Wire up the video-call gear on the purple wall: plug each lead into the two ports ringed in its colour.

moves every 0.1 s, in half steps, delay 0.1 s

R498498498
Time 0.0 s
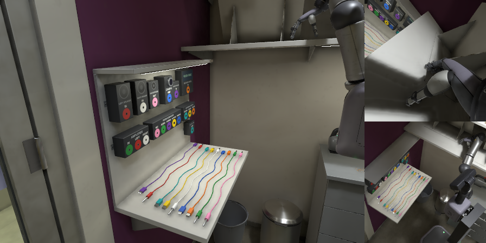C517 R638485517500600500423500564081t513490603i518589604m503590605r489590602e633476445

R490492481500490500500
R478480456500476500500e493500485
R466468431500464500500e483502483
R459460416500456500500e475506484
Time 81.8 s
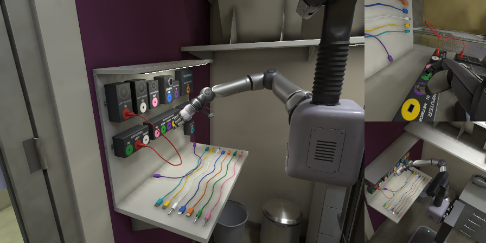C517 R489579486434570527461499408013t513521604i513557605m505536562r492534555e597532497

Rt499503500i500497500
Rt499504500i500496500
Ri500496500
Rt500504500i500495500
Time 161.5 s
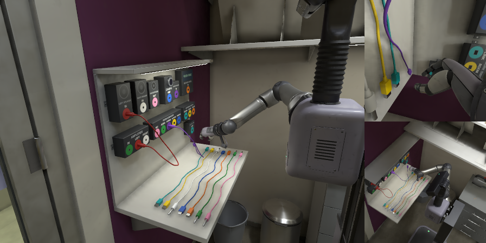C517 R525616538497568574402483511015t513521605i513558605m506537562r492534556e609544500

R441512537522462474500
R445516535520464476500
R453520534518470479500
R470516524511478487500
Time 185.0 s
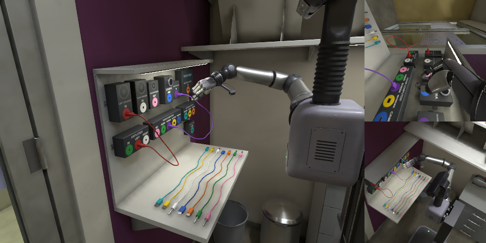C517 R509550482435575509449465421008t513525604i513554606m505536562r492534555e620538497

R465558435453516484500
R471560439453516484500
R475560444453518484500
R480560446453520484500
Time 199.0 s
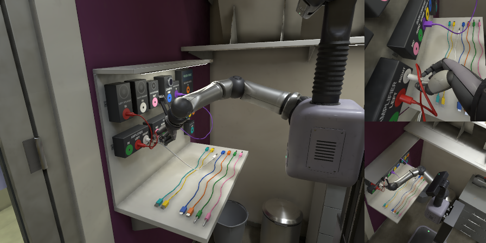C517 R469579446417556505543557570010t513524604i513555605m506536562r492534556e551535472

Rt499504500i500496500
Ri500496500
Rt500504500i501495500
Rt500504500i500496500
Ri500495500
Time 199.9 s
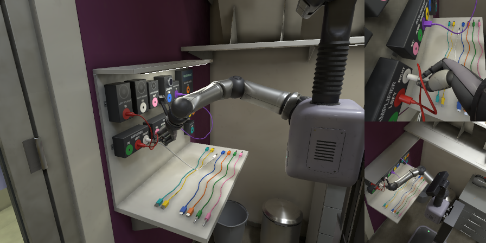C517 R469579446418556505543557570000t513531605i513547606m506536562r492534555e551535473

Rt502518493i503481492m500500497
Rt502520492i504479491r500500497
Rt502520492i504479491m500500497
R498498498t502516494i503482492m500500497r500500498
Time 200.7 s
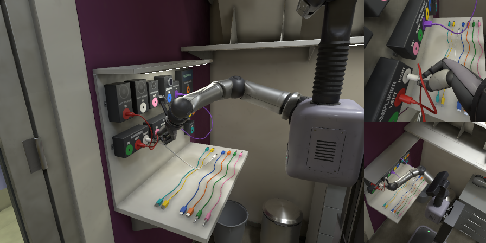C517 R469579446418556505543557570000t512532604i514546606m506537556r492534551e551535472

R459502511t503515495i503483493m500500498r500501498
R461502509t503516493i503480491m500501498r500501498
Rt503517493i502478490
Rt503519491i503475488r500501499
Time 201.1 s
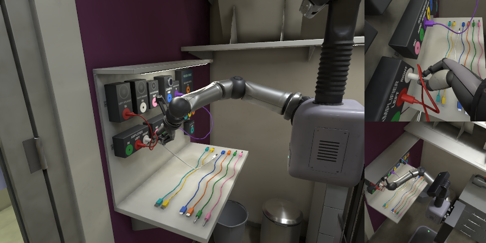C517 R468579446418557505544557569000t511535604i515548606m506537554r492535548e549535471

Rt504517492
Rr500501499
hold
hold
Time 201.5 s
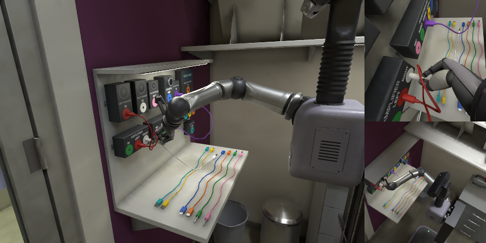C517 R467579446418558505544557569000t510536603i513548606m506538553r492536547e549536470

R486500503
R502498498i505475489
R504498496t504509496i503482493m500500502r500499502
Rt503497500i501497497m500498504r500498505
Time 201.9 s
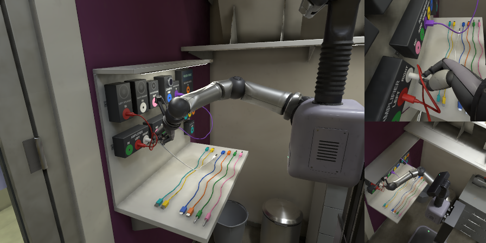C517 R467579446418557505544557569000t511536603i513547606m506538553r492536547e549535470

Rt502488502i499507499m500498507r500499505
Rt501488501i497509499m500500507r500499505
Rt500488501i497509499r500499505
Rt500495501i498506500
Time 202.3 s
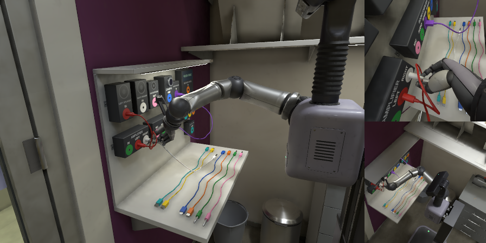C517 R467579445418556505543557570007t513526604i514553605m506536561r492534553e550535471

Rt500499500i499501500r500500502
R506498497t500501500
R525496492
R547492486500500498500i500499500
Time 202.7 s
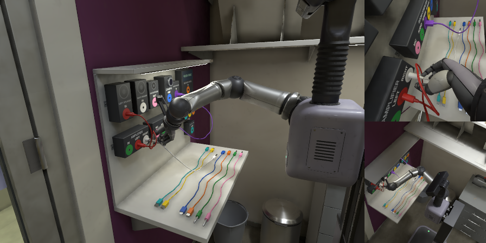C517 R468579445418556505543557570011t513523604i512556605m506537562r492534556e550535471

R574492482503492492500e528490528
R592494482507486485500t500502500i500498500e533488533
R596500482510476477500t500505499i501496499r500500499
R592506486513470471500t500501500i500498500r499500500
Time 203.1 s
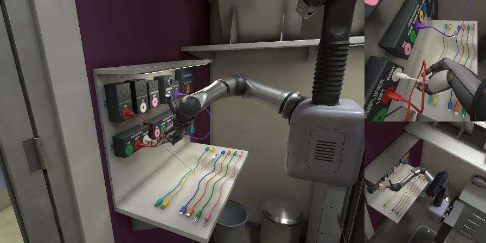C517 R478578443420560502543554572009t513524604i513555605m506537562r492534556e554533475

R583512489513464467500t500506499i501494499r500500499
R577516492515462465500t500499501i500501501r500500501
R570520498515462465500t501506499i501495499r500500499
R564522499515462465500t500497501i500503501r500500501
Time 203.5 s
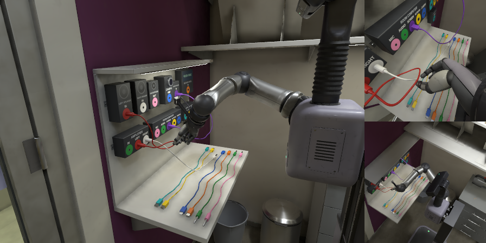C517 R492581441431572493536542583005t513527604i513552605m506537562r492534555e559531480

R558524501517462465500t500497500
R554526503517462465500i499503501
R550528504517462465500
R545530508517462465500
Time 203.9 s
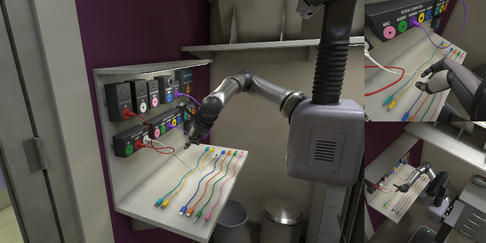C517 R501585442447584488525529593008t513525604i513553606m506537562r491534556e562530482

R541532510517462467500
R539532511519462467500
R535534511519462467500
R533534513519462467500e503508506
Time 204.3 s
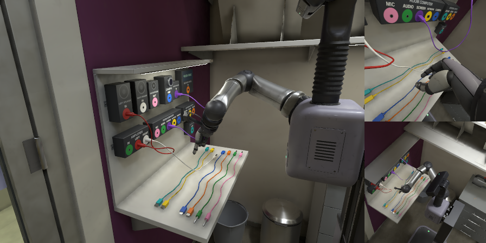C517 R508590444465593487509517598008t513525604i513553606m506537562r491534556e564530484

R531534515519462467500e502508504
R529534516521462468500e500510504
R529536516521462468500
R527536516521462468500
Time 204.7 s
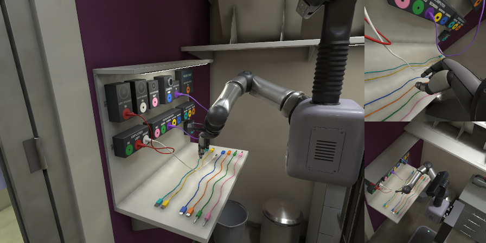C517 R513596446484598492491506599008t513525604i513553606m506537562r491534556e565531484

R525536518521464470500
R524534520521464470500
R522534522523464470500
R522534524523462470500
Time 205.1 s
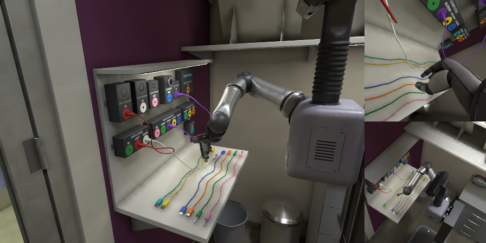C517 R518601450501600502473498596008t513525604i513553606m506537562r491534556e564532484

R522534526523462470500
R522534526523462470500
R522532530523462470500
R521532532525462470500
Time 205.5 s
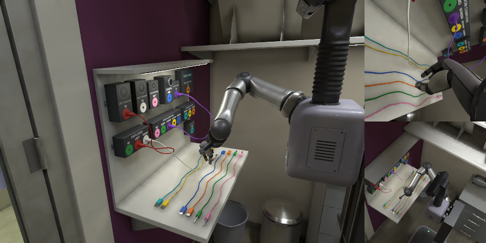C517 R522607455516597517451493587008t513525604i513553606m506537562r491534556e563532484

R523530536525462470500
R523528540524462472500
R522524544524464472500
R522522546526464472500
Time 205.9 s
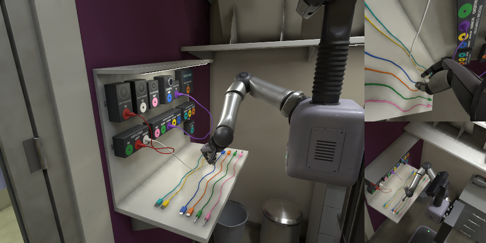C517 R525611461525592532435491576008t513525604i513553606m506537562r491534556e563532483

R520522550526464472500e506500504
R520520554526462472500
R519518560526462472500
R518514566528464472500
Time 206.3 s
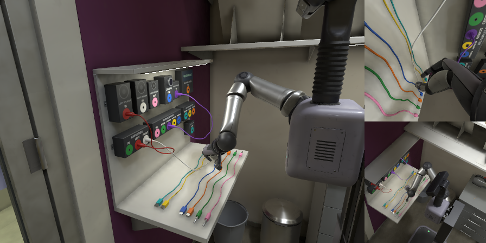C517 R528615469530582549421493561008t513525604i513553606m506537562r491534556e564532484

R516510574528464472500
R511508579528466474500
R506506591524470476500e531486515
R503506601522474482500e538488519
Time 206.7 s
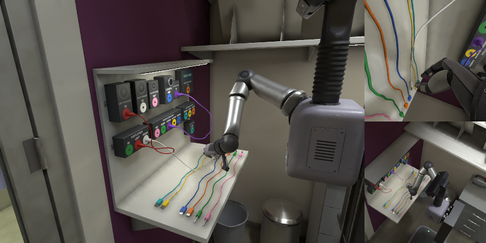C517 R530616481530569566410497544008t513525604i513553606m506537562r491534556e566530485

R501516602513484487500e540498523
R502524595e534506523
R500522566
hold
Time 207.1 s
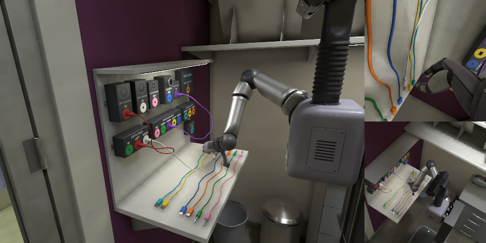C517 R531618497528562573406501535008t513525604i513553606m506537562r491534556e572529488

hold
R500500502
hold
hold
R503518512500504502500
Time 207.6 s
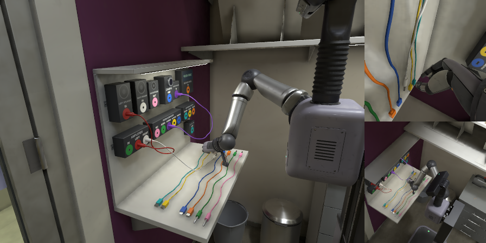C517 R530620500528562573406501535008t513525604i513553606m506537562r491534556e573530489

R508536525500510502500
R509550533500512502500
R509552531500510502500
R508548523
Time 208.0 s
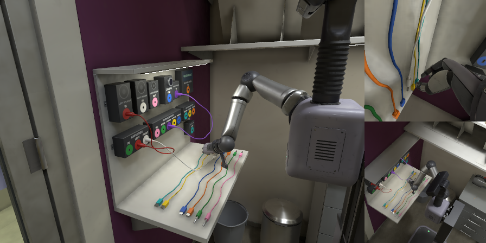C517 R531624503530562572408500539008t513525604i513553606m506537562r491534556e572533490

R507542515500504500500
R505528508
hold
hold
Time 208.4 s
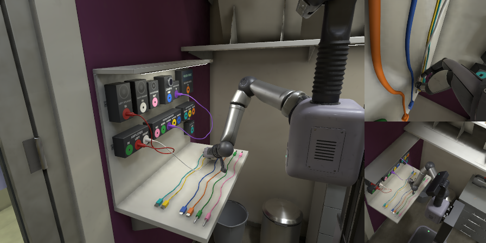C517 R532631506532563571409500541008t513525604i513553606m506537562r491534556e570538490

hold
Rt500504500i501495500
Rt500505500i501494500
Ri501494500
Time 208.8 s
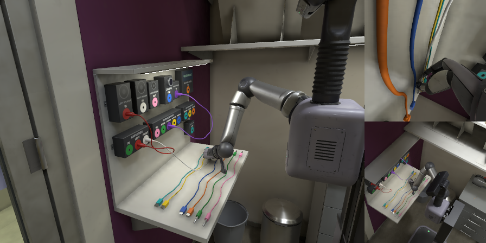C517 R533632507532563571409500541007t513525604i513553606m506537562r491534556e570538490

Rt500504500i501493499
Rt500502499i501494498r500500499
Rt501506498i502491497m500500498r500500498
Rt501508497i502491496m500500497r500500497
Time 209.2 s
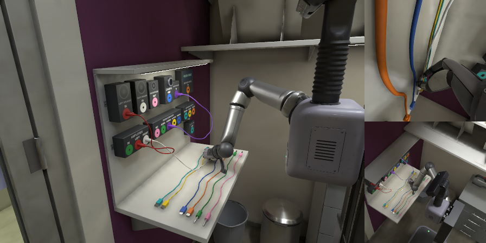C517 R532631507532563571409500541002t513528605i513549606m506537562r491534556e570538490

R500492498t500508498i501491497
R500482496m500500497r500500498
R500468498t500505499i501493498r500500498e520480506
R500458498t501503499i501496499m500500497r500500498
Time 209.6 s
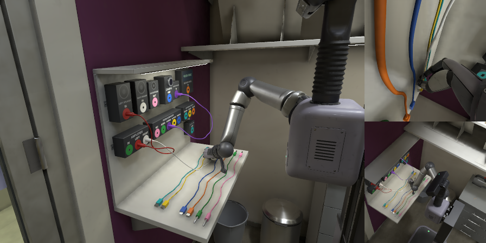C517 R533631507532563571409500542000t513531604i514546605m506537559r491534553e570537490

R500464498r500500498
Rt500503499r500501498
Rm499500500r500501499
hold
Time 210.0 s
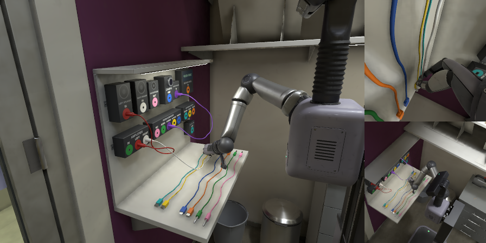C517 R533626507532563571409500541000t513530604i514546605m506537556r491534550e573534491

hold
hold
R484482481502494502500t500505499i500495499m500500501
R465468463504488502500i501494498m501500500
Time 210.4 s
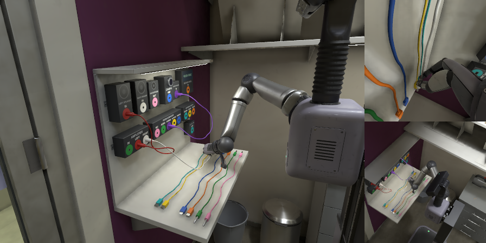C517 R533625507532563571409500541000t513530604i514546605m505537556r491535550e573534491

R441464441508476503500t501506499
R424470425510468505500t501507498i501493497m500500499r500501499
R415476414510458505500e449494466
R415478412508452505500m500500499e457490466
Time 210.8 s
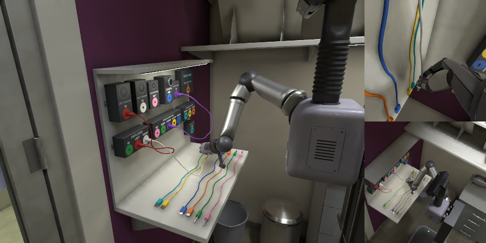C517 R525621500524561575406497533000t513530604i514545605m506537556r491535550e569531488

R419468415504448504500e474482474
R427460419498448504500
R436448424494448505500
R444442429488450505500
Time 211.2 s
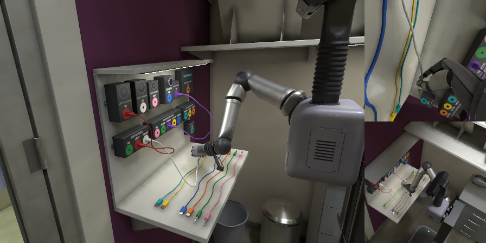C517 R512617488503559581400495508000t513530604i514545605m506537555r491536549e564529483

R451434436483450507500
R459430440479452506500
R464428447475454508500e572462522
R468426449473456510500
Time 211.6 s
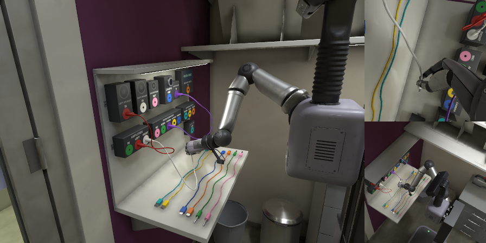C517 R503608477481565574402491482000t513530604i514545605m506537555r491536549e568522482

R472424453471458514500
R474422456473458516500
R478420456472460518500
R480418456474460520500
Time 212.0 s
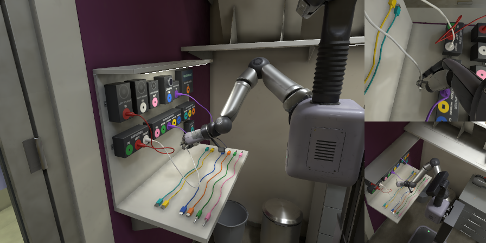C517 R498597470462573557409482462000t513530604i514545605m506537555r491536549e580518486

R482414456476460524500
R482410454478460528500
R486406455481462531500
R488402453487462533500e555554533
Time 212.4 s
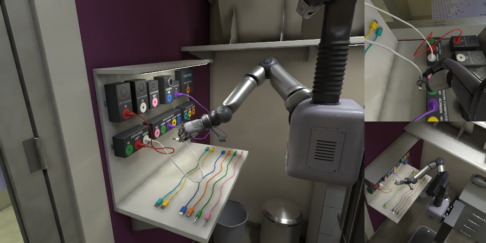C517 R494583461441573534424463446000t512530604i514545605m506537555r491536549e594521492

R490398449493464536500t501507498i501493498m500500499
R493394445499464538500r500500499
R493390435503464538500
R492390425505466539500
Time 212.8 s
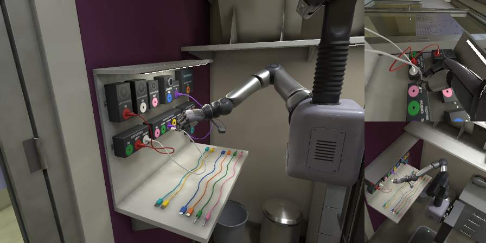C517 R492569454425563520441450437000t512530604i514545605m506537555r491536549e599526495

R487394415505474531500t501508497i502492497
R477402412504482520500t501510497i502490496m500500499
R458420426t501508498i501492497r500500499
R444440449t501507498i501494498
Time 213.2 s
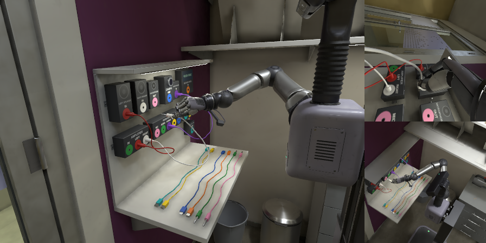C517 R490553443413549509460443428000t512530604i515545605m506537554r491536548e597527495

R450464472i501494498
Rm500500501r500500501
hold
R496496498500500502500
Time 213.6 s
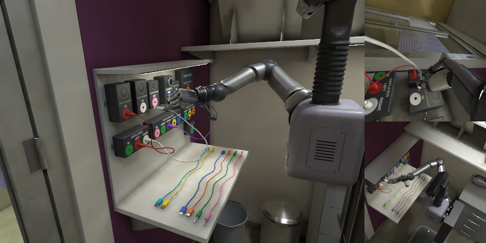C517 R483545436413548508462443427000t512530604i515545606m506537554r491536548e590520491

R500498498
hold
hold
hold
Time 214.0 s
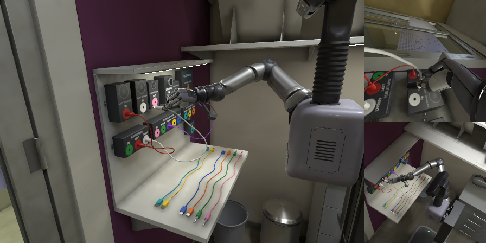C517 R482545436412547508463443427000t512530604i515545606m506537555r491536548e589521491

hold
hold
R498502498
hold
hold
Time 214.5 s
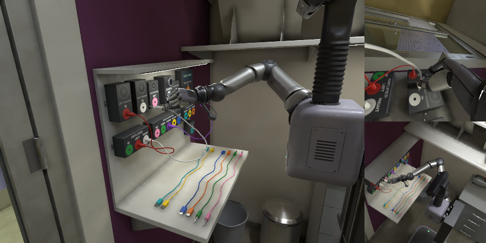C517 R482545436412547508463443427000t512530604i515545606m506537555r491536548e589521491

hold
R500498496
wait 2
R493500507499500494500
R484502519495502490500
R478502528493502485500
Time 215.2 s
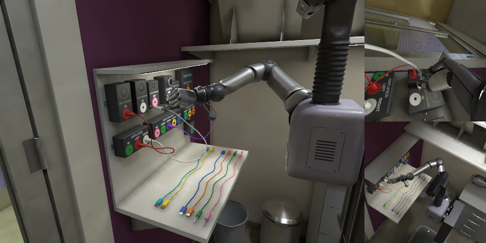C517 R482545437413548508462443427000t512530604i515545606m506537555r491536548e589521491

R473502530491502485500
R474500526
R474500518497500494500
R479498510
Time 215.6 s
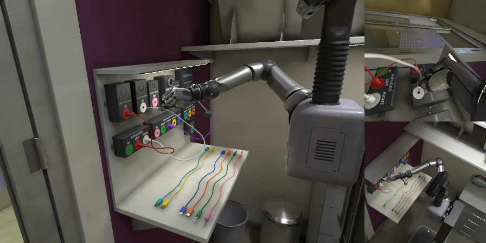C517 R478546442416554506458443430000t512530604i515545606m506537555r491536548e588520491

R482498504500500498500
R488498501
R490498501
R492500501
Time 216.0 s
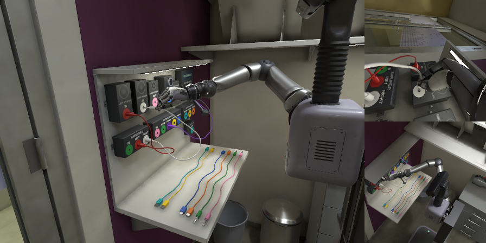C517 R475546443417555506457443430000t512530604i515545606m506537555r491536548e586521490

R492500501
hold
hold
hold
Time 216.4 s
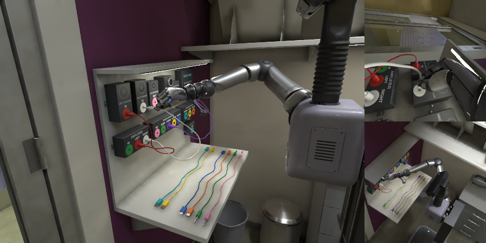C517 R474546444417555506457443430000t512530604i515545606m506537555r491536548e586521490

hold
hold
hold
R488498505t501509497i501491496
R475498512t501510497i501490496m500500499r500500499
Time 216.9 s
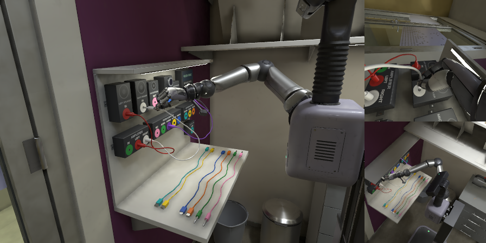C517 R474546444417555506457443430000t512530604i515545606m506537555r491536548e585521490

R462498517
R456498518
R454498522t501511496i501489496m500501499
R452498524t501513495i502488495r500501499
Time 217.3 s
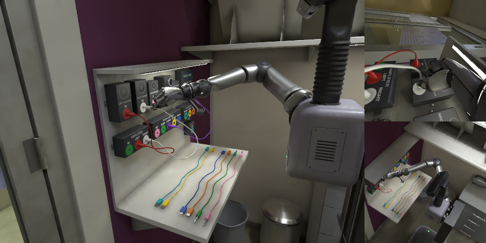C517 R470546445417555506457443430000t513530604i514544605m506537554r491536548e583523490

R458500523t501516494i502486494
Rt501519493i503485493
Rt500522492i501484492
Rt498523491i498482491
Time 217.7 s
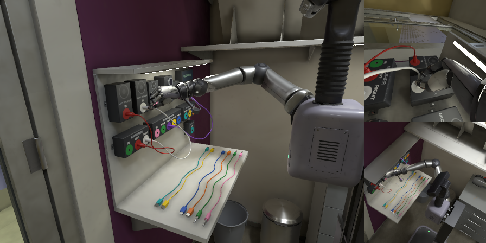C517 R467545447417556505457443430000t517529605i519542605m506538553r491537547e580525490

Ri502482491
hold
hold
hold
